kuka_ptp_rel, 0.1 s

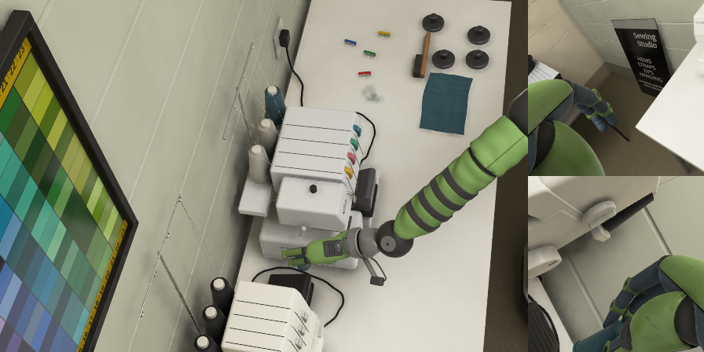R joints -10 67 -45 74 91 -31 -74, 795 -555 155, 0 -60 -80, 76 -52 39, 29, tips 15 21 147, 23 66 144, 6 65 144. L joints -37 31 -4 85 -45 49 52, 660 -18 470, 0 0 -100, -100 0 0, 118, tips 15 27 141, 23 -110 144, 6 -110 144. Torso joints 509. Camera 1363 95 1751, -35 -45 -82, -65 75 -13

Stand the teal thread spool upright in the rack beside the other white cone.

R: PTP_REL {A1 2.76, A2 -0.43, A3 1.68, A4 -3.95, A5 1.92, A6 0.54, A7 -5.03}
R: GRIP(14.5)
